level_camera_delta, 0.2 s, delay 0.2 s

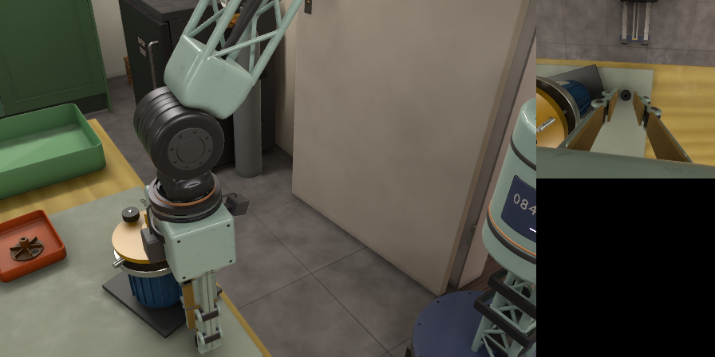R -102 615 496, 0 100 0, 46 0 -89, 40. Camera 671, 0 57 82, 100 0 0

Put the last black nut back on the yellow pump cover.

R499513499500500500500
